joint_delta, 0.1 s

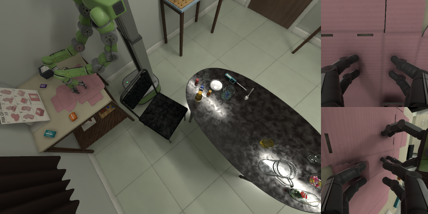R joints 6 34 11 52 90 -125 -47, 616 -71 52, -3 72 -69, -3 69 72, 33, tips 18 -25 147, 18 25 146, -18 25 147, -18 -26 147. L joints -19 20 32 53 49 -133 -112, 566 29 18, 0 0 -100, 100 0 0, 66, tips 19 41 147, 18 -40 147, -18 -41 147, -18 40 146. Torso joints 652. Base. Camera 209 1085 1092, -12 -34 -93, -79 60 -13

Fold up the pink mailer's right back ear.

R527498559499576400589501t500499500i500500500m500500500r500501500 L498501483501483524488496t500500500i500503501m500503501r500510501 T499 B500500500
